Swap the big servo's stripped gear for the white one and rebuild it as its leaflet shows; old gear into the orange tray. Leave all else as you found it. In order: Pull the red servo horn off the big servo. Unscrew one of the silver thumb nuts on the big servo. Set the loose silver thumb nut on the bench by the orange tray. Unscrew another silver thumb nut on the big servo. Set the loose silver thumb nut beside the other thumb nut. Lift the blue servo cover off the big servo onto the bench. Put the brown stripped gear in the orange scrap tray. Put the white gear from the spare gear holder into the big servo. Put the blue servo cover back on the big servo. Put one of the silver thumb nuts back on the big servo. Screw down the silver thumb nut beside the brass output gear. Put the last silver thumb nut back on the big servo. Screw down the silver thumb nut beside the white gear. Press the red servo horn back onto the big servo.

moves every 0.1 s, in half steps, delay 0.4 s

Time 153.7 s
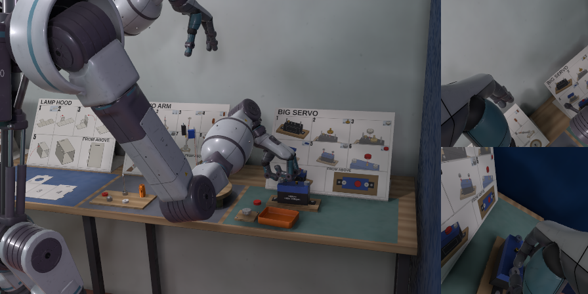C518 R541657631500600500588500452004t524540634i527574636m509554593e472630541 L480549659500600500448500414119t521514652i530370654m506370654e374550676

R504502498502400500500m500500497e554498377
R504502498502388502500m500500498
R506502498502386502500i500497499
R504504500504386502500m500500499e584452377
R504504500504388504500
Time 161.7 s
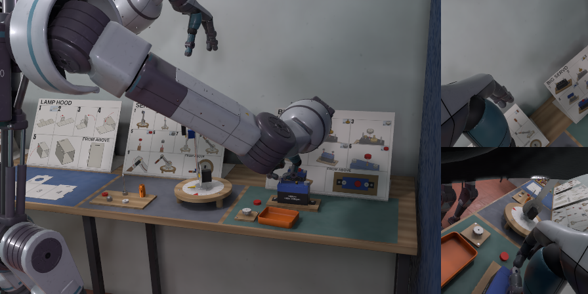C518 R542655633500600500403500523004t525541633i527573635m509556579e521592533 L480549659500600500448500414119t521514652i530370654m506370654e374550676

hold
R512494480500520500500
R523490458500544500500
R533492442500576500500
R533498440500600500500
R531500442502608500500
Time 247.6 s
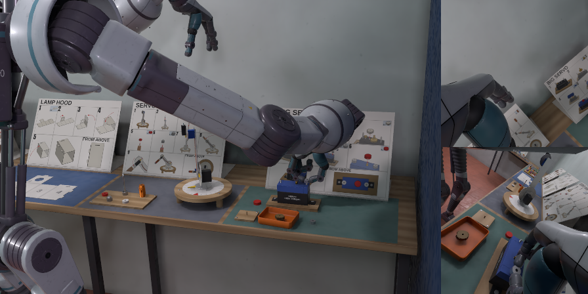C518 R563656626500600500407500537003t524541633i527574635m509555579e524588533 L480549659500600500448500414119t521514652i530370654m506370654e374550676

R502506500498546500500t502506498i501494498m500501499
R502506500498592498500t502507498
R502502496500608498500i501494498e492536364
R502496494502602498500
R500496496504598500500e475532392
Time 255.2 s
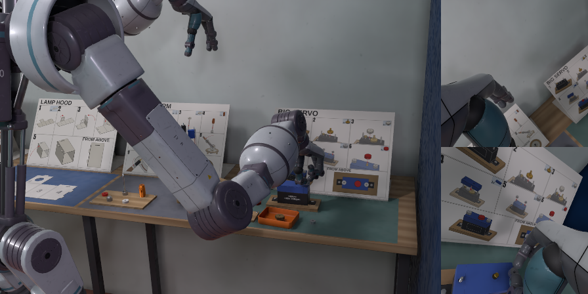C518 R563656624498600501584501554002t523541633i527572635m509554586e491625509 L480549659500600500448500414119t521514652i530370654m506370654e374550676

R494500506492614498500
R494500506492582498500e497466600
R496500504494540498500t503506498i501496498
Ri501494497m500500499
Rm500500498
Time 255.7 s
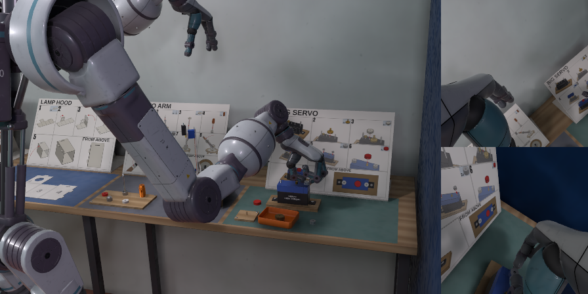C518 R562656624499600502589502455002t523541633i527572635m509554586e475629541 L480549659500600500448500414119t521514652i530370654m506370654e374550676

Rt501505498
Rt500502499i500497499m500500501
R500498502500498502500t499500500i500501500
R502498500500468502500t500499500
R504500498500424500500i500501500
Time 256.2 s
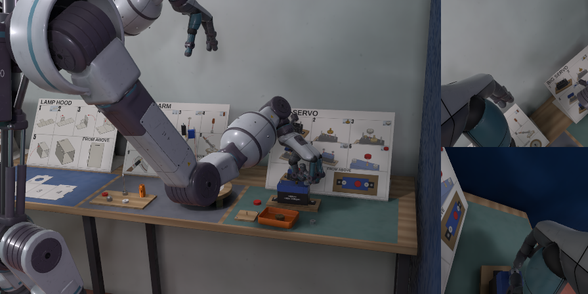C518 R561656624500600500566500425002t524542633i527573636m509555585e475625554 L480549659500600500448500414119t521514652i530370654m506370654e374550676

R504502494502394500500t500498500i500501500e526530366
R504500496504384500500t500496500i500505499m500500503
R506498498504384502500m500500504
R504502500504384502500m500500505e558482363
R504502502504384502500i499501500
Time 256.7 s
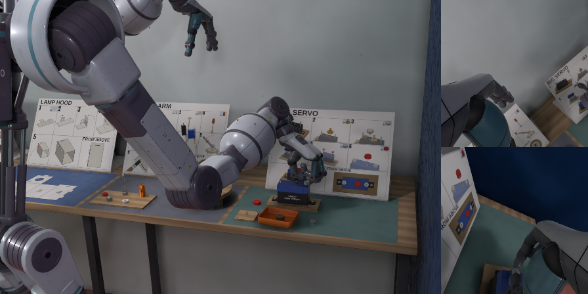C518 R562656624500600499583500444003t524541633i527574636m509555586e476627546 L480549660500600500448500414119t521514652i530370654m506370654e374550676

R504500502506384502500m500500502
R504500502506390504500m500500501
R504498502506398506500m500500501
R502498502506402506500
R502498502504406504500
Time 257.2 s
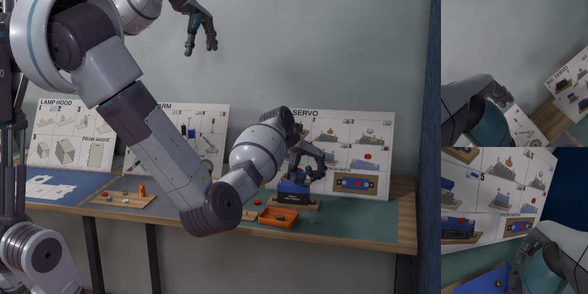C518 R563656625501600497591500542009t524537633i526579635m509554591e489625512 L480549659500600500448500414119t521514652i530370654m506370654e374550676

R502498504504410504500
R500498504504410506500e566432527
R500498504502410506500e567428543
R502496502502408504500
R498500502502402504500
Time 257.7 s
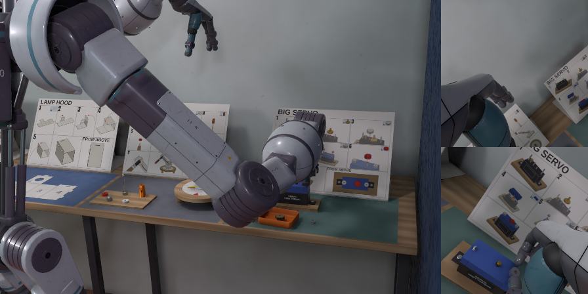C518 R563656625502600498522501597010t524537633i526579635m509554592e509609499 L480549659500600500448500414119t521514652i530370654m506370654e374550676

R496500504500396504500
R496500506500390502500
R496500504498394502500
R498498502496430502500
R498498500496470502500i500500501
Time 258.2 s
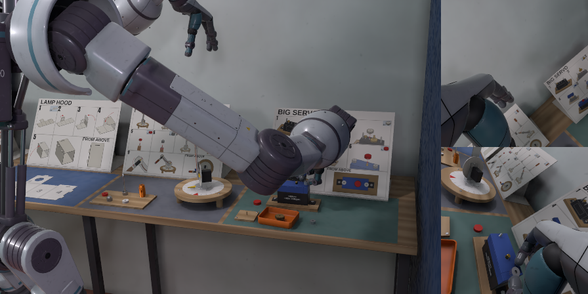C518 R563657625501600500444501583010t524537633i526579635m509554593e521596512 L480549659500600500448500414119t521514652i530370654m506370654e374550676

R500500498
hold
Rt500501500i500499500
Rt500505500i501495500
hold
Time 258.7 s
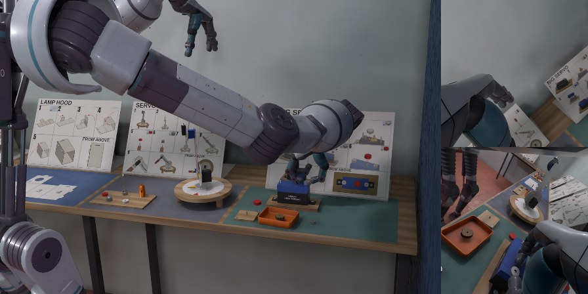C518 R562657626500600501404500528009t524537633i526579635m509554593e523588536 L480549660500600500448500414119t521514652i530370654m506370654e374550676

Ri501495500
Rt500498500i500498500
Rt500501499i500497498m500500499
Rt501505497i501494496m500500496
Rt501509496i502491495
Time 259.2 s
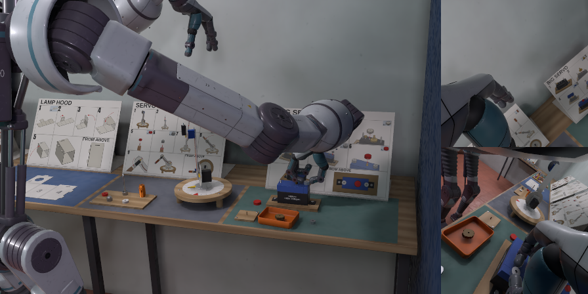C518 R562657626499600500404500527005t524540633i527576635m509554593e523588537 L480549659500600500448500414119t521514652i530370654m506370654e374550676

R500500500500508500500t500507497i501493496m500500496
R502502500500546498500t500508497i501491496m500500496
R504502500500588498500m500500496e499532394
R504502496500606500500t501509497m500500496
R504504496502608500500m500500496
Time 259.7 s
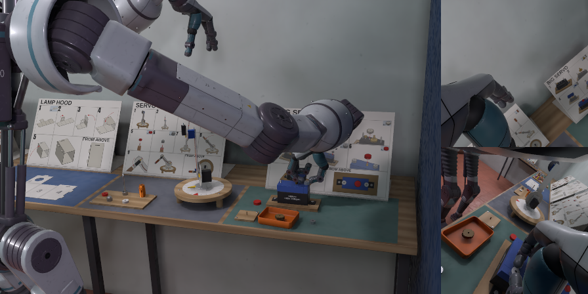C518 R562657626500600500404500527003t525541632i527573635m509554589e523588537 L480549659500600500448500414119t521514652i530370654m506370654e374550676

R502504496502604500500
R500504498502602500500m500500496e453560409
R500504498502598500500e417594445
R500506496502596500500e410596467
R500506496500596498500m500501499e422574479
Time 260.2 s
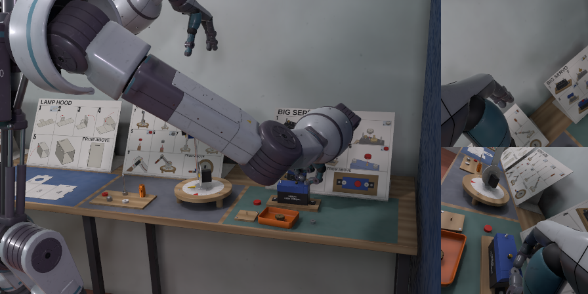C518 R563657626500600499443501582002t524541633i527573635m509555583e522594514 L480549659500600500448500414119t521514652i530370654m506370654e373550676

R500506496500596496500
R498506498500596496500
R498506498498600498500e415568547
R496504498498608498500
R496504498498614498500
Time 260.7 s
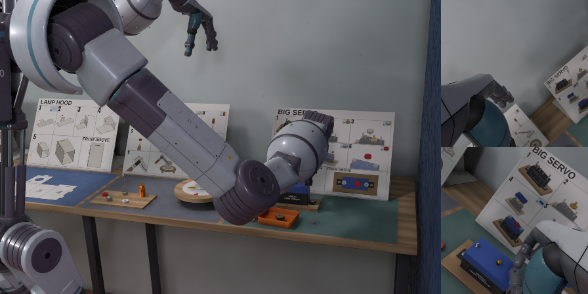C518 R563656625499600499527501596002t524541633i527573635m509555579e506612501 L480549659500600500448500414119t521514652i530370654m506370654e374550676

R496504500496616498500
R496504500494616498500
R496502502494616498500e450502641
R494502504494616498500e476480634
R494502504494616498500
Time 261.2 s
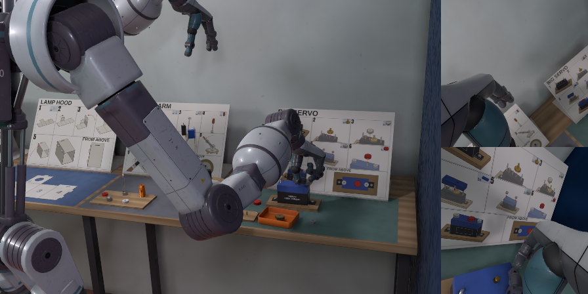C518 R563656624499600501588501547003t524541633i527573635m509556579e485628514 L480549659500600500448500414119t521514652i530370654m506370654e374550676

R496502504494588498500
R496502504494544498500
hold
hold
Ri501492496
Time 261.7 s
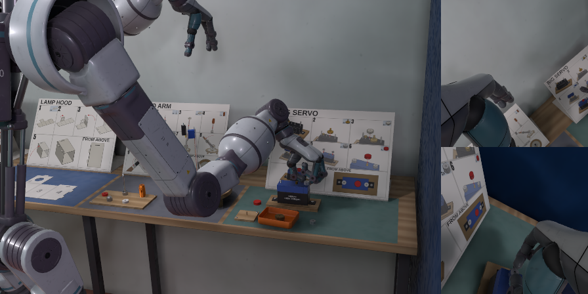C518 R562656624499600502580502440003t523541633i527572635m509556579e474627547 L480549659500600500448500414119t521514652i530370654m506370654e374550676

R500498502t501504498i501496498
R500496502500492500500t499500500i500499500
R502496502500456502500t500499500i500501500e515516444
R504498500500414502500
R504502496500390500500t500498500i500501499
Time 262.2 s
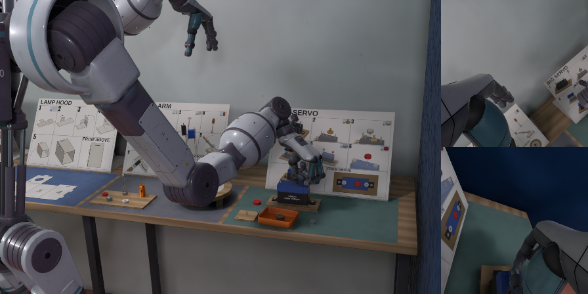C518 R562656624500600500567500426003t523541633i527573635m509556579e473625555 L480549659500600500448500414119t521514652i530370654m506370654e374550676

R504500496504384500500t500497500i499504500m500499503e538514354
R504500498504384502500t500497500i499505500m500500507
R504500500504384502500t501498500m500500507
R504504502504384504500m500500508
R504502502506384504500m500500507e585444391
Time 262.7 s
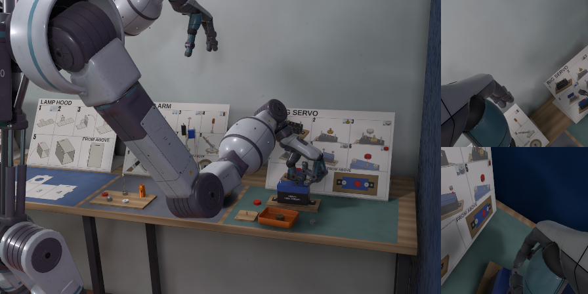C518 R562656624500600498594500467004t523540633i527574635m509556579e477629538 L480549659500600500448500414119t521514652i530370654m506370654e374550676

R504498502506390504500m500499506
R504498500506398504500
R502500502506406506500m500500501
R502498502504410506500e560446499
R500498506504410504500e560442517
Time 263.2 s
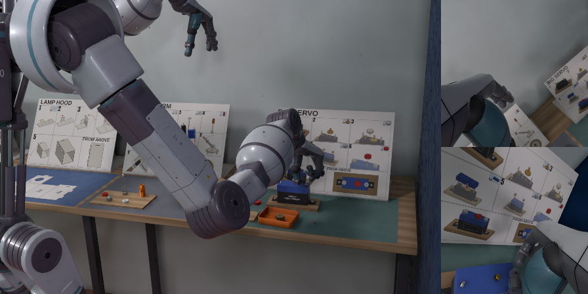C518 R563656625501600497577501564009t524537633i526579635m509555590e494622507 L480549659500600500448500414119t521514652i530370654m506370654e374550676

R498498506504408504500e568428531
R502496502502408504500e563428549
R502498500500406504500
R498502502500400504500
R496502504500394504500
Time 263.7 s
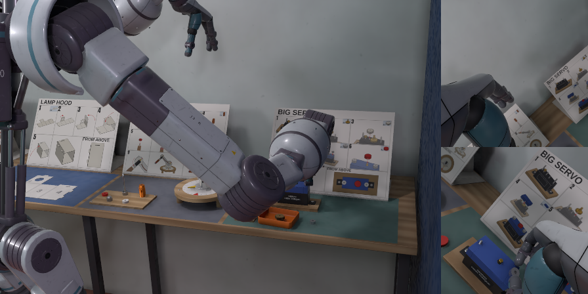C518 R562657625501600499502501600009t524537633i526579635m509554592e512606501 L480549659500600500448500414119t521514652i530370654m506370654e374550676

R496502504500390504500
R496500504498404502500
R498498502496442502500
hold
Ri500501501
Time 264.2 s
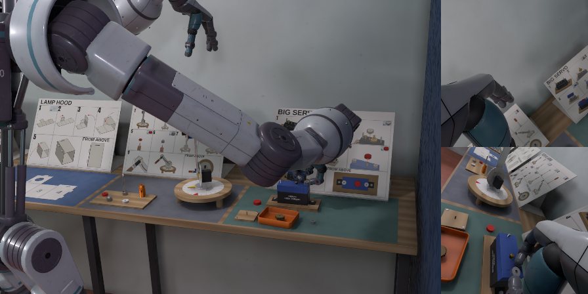C518 R562657626501600501425500567009t524537633i526579635m509554592e522593520 L480549659500600500448500414119t521514652i530370654m506370654e374550676

hold
Rt500502500i500498500
Rt500505500i500495500
hold
Ri501495500
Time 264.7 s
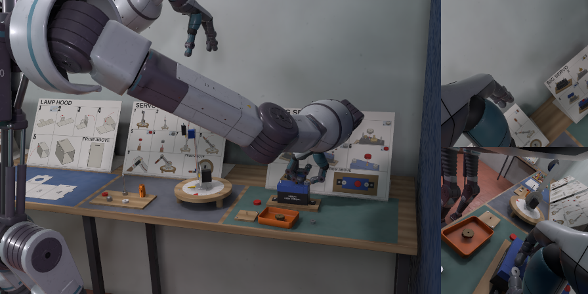C518 R562657626500600500404500528009t524537633i526578635m509554592e523588537 L480549659500600500448500414119t521514652i530370654m506370654e374550676

Rt500499500i500499500
Rt500502498i500497498m500500499
R500502500500516500500m500500497
R502502500500560498500t501503499i501496499m500500496
R504502498500596498500m500500496e497538382
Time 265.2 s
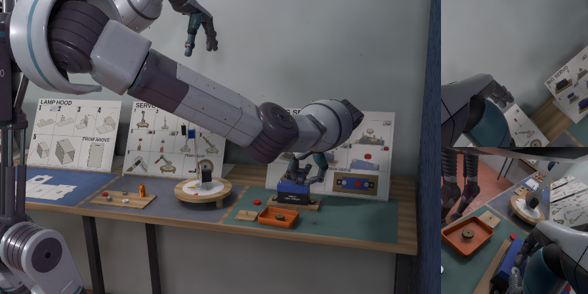C518 R562657626500600500404500528003t524541633i527574636m509554592e523588537 L480549659500600500448500414119t521514652i530370654m506370654e374550676

R504502494500608500500i500498500m500500497
R504504494502606500500
R502506496504604500500e471542386
R500504498504602498500e443572415
R500504496504598498500e413598451
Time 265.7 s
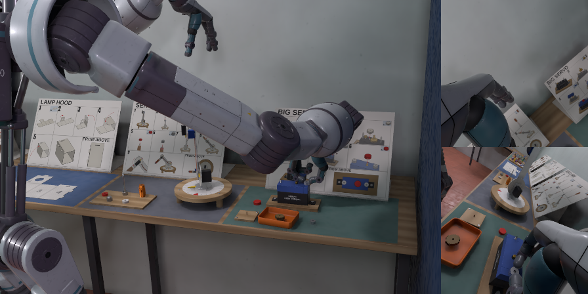C518 R562657626501600498420502560003t524540632i527572635m509555588e523592525 L480549659500600500448500414119t521514652i530370654m506370654e373550676

R500506496502596498500e412590471
R500506496500594498500
R498506496500594498500e428562503
R498506496498596496500
R496506498498604496500
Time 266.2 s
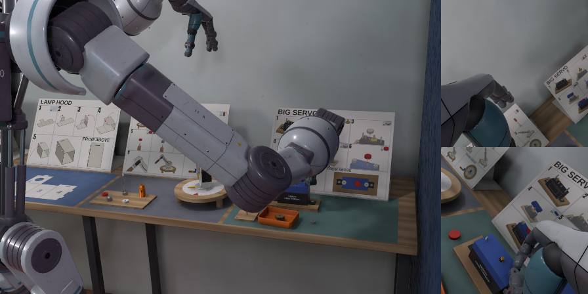C518 R563656626499600499498501600003t524541632i527573635m509554587e512606502 L480550659500600500448500414119t521514652i530370654m506370654e374551676

R496504498496612496500
R494504500496616496500
R494504500496616496500
R494504502494616498500
R494504502494616498500e458494643
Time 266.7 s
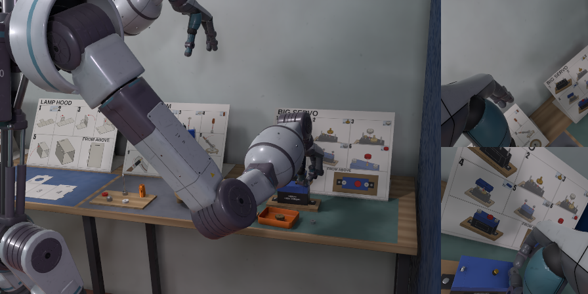C518 R563656624498600501575501567003t524541632i527572635m509554587e493623506 L480549659500600500448500414119t521514652i530370654m506370654e374550676

R494502504492616498500t501504499i500498499e482474636
R494502504492612498500
R496502504494576498500t501505499i501497499
Ri501496499m500500499
R498502500496506500500i501495498m500500498
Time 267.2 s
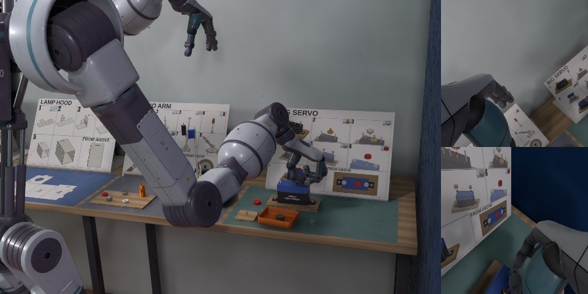C518 R562656624498600502598502481003t524541633i527572635m509554587e475630536 L480549659500600500448500414119t521514652i530370654m506370654e374550676

Rt502505498i501494497m500500498
Rt501505498i501495498
R500500502t500502499i500498499m500500501
R500496502498494500500t499500500i500501500
R502496500500458500500t500499500
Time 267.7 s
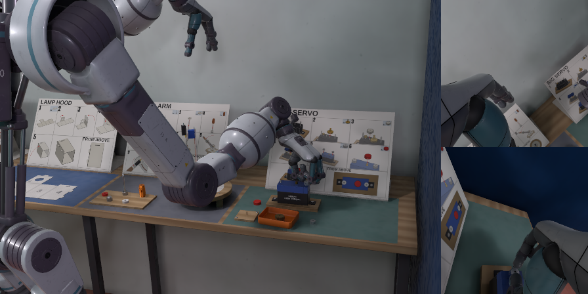C518 R562656624500600501567500425002t524541633i527573635m509555586e473625555 L480549659500600500448500414119t521514652i530370654m506370654e374550676

R504500498500416500500t500498500i500501500e519528394
R504502494502392502500t500498500i500501500
R506500496502386502500t500496500i499505500m500500503
R506500498504384502500t500498500m500500505e550500357
R504502502504384502500m500500505
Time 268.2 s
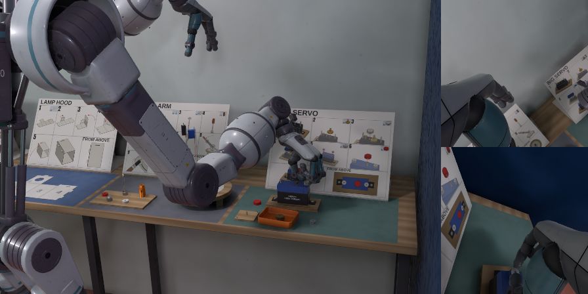C518 R562656625500600500574500433003t524541633i527574636m509554586e473626552 L480549659500600500448500414119t521514652i530370654m506370654e374550676

R504500502506384502500m500500504
R504498504506384504500
R504498502506390504500
R502498502506398504500
R502500502506404504500
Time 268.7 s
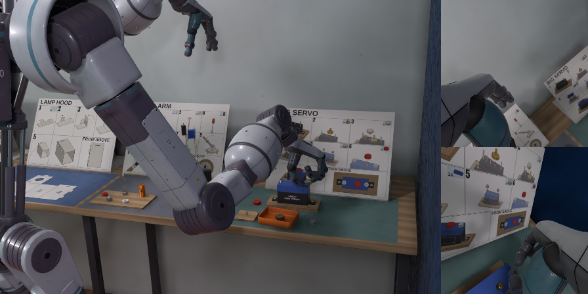C518 R563656624500600497597500526009t524538633i526579636m509554590e485628518 L480549659500600500448500414119t521514652i530370654m506370654e374550676

R502498502504406506500
R502496504504406506500e568432513
R500496504504408506500e572424529
R502498502502408504500e563430549
R502500500502406504500
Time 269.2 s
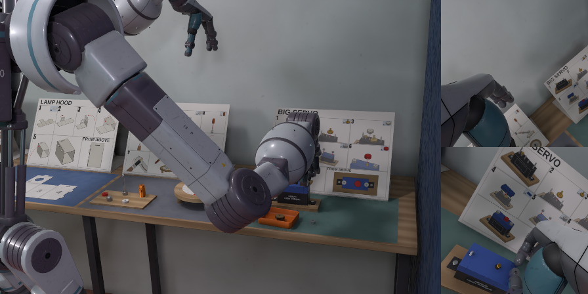C518 R563656625502600498543501590009t524538633i526579636m509554593e505613500 L480549659500600500448500414119t521514652i530370654m506370654e374550676

R498500504502400504500
R496502504500394504500
R496502504498388502500
R498500504498402502500
R498498502496444502500
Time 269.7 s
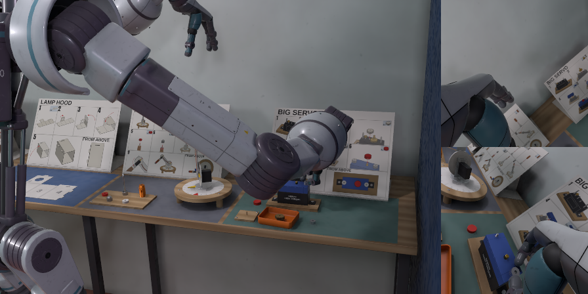C518 R563657625501600500455501589009t524538633i526579636m509554593e520597509 L480549659500600500448500414119t521514652i530370654m506370654e374550676

R498500498496480500500
hold
hold
Rt500503500i500498500
Rt500505500i500495500
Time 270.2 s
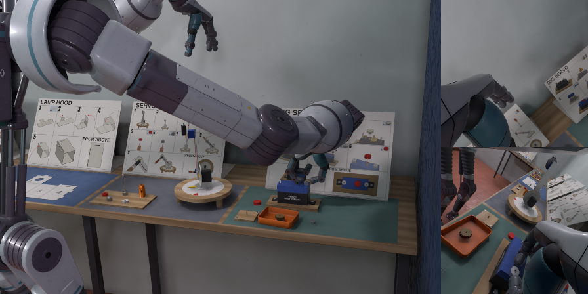C518 R562657626500600501404499529008t524538633i526578635m509554593e523588536 L480549660500600500448500414119t521514652i530370654m506370654e374550676

hold
Rt500498500i500495500
Rt500498500i500499500
Rt500502499i500497499m500500499
R502502500500518500500i501498498m500500497
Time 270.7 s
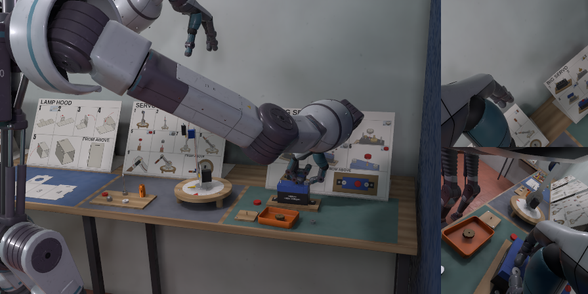C518 R562657626500600500404500527005t524540633i526576635m509554593e523588537 L480549659500600500448500414119t521514652i530370654m506370654e374550676

R504502500500560500500t501504499i501496498m500499496
R504504498500594500500m500500496e497538386
R504502496500608500500m500500496
R504502496502608500500
R502504496504604500500e469544388
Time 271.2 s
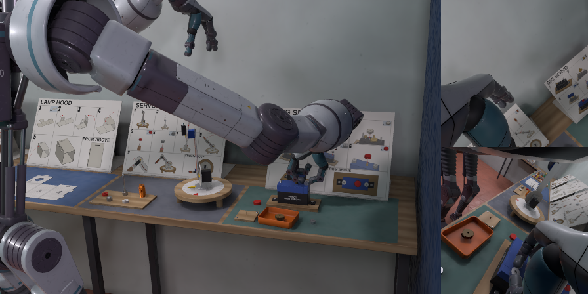C518 R562657626500600500405500531003t524540633i527573635m509554591e523588536 L480549659500600500448500414119t521514652i530370654m506370654e374550676

R500504498504600498500e439572419
R500504498502598498500e411598453
R500504496502596498500e410590471
R500504496500596498500t501504499m500500501
R500504496500596496500e426562501
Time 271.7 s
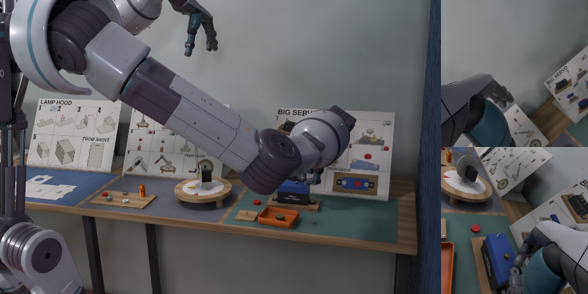C518 R563657626500600498464502593003t524541633i527573635m509554586e520597508 L480549659500600500448500414119t521514652i530370654m506370654e374550676

R498506496500598496500
R496506496498604496500
R496506498496610498500
R496504500496614498500
R494504500496616496500
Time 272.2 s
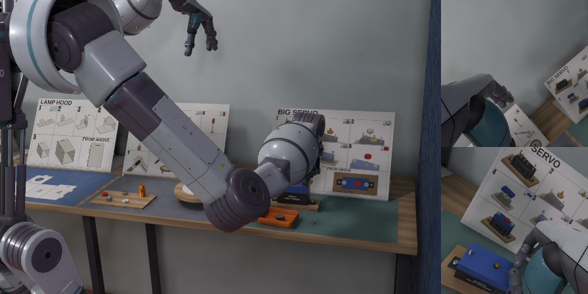C518 R563656625499600500547501588002t524540633i527572634m509554587e500617502 L480549659500600500448500414119t521514652i530370654m506370654e374550676

R494504500494618496500i500498500
R494504502494618498500e462492636
R494504504494616498500
R496502504492610498500e488462632
R496502504494574498500
